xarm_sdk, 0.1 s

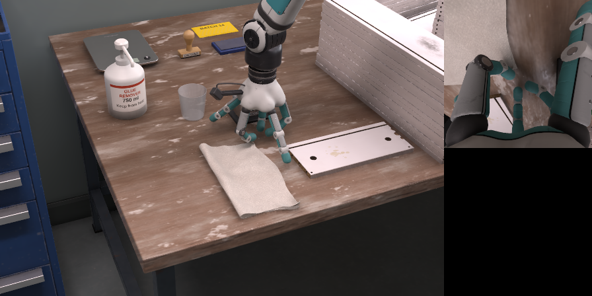R 572 -219 15, 0 0 -100, -39 -92 0, 26, tips 0 -21 133, 112 -36 130, 12 17 132, -12 17 133, -113 -37 129. Camera 213 875 797, 31 -75 -58, -92 -38 0
arm.set_servo_cartesian([572.2, -218.8, 14.9, -180.0, -0.1, -23.2])
arm.set_gripper_position(140)
arm.move_thumb(0.0, -21.4, 132.5)
arm.move_index(111.5, -36.1, 130.5)
arm.move_middle(12.1, 17.0, 132.4)
arm.move_ring(-12.3, 16.8, 132.8)
arm.move_little(-112.8, -36.8, 129.1)

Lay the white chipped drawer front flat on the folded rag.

arm.set_servo_cartesian([572.4, -218.6, 39.3, -180.0, -0.1, -23.2])
arm.set_gripper_position(141)
arm.move_thumb(0.0, -21.8, 132.7)
arm.move_index(113.3, -36.8, 129.2)
arm.move_middle(11.6, 16.7, 133.2)
arm.move_ring(-12.7, 17.1, 133.1)
arm.move_little(-112.9, -36.8, 129.4)
